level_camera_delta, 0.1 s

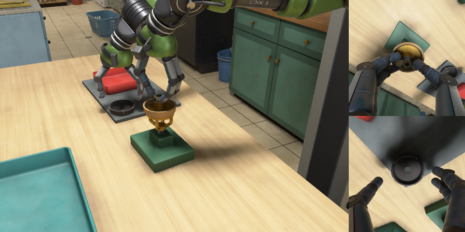R -163 413 882, 0 100 0, 100 0 -3, 93, tips 0 -55 146, 12 55 147, -12 55 146. L -38 313 676, 0 100 0, -87 0 50, 24, tips 0 21 145, 12 -20 147, -12 -20 146. Base. Camera 1292, 0 49 87, 100 1 0

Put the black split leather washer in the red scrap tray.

R500500500500500500501t500500500i500500500m500500501 L500501501500523500501t500501500i500500500m500500500 B500500500
